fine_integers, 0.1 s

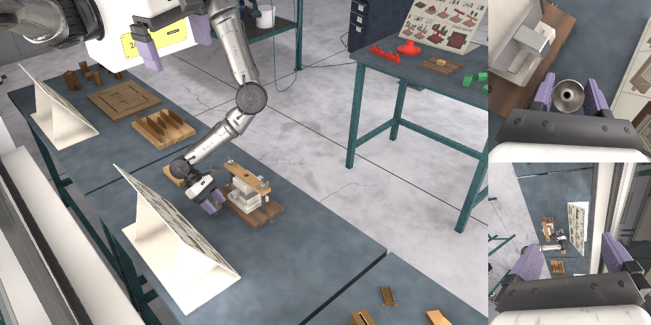R 580 -204 754, 9 10 -99, 9 -99 -9, 94. L 277 9 50, 68 24 -69, 33 -94 0, 47. Base. Camera 1166 -525 1016, -63 48 -61, 63 77 -6
57969,-20380,75354,-30389,-1260,-1383,9400,27652,920,5025,-27362,-4657,-11616,4668,0,0,0

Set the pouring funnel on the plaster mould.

57968,-20378,75355,-30389,-1263,-1383,9400,27652,920,5926,-27368,-4658,-11614,3496,15,-1,0
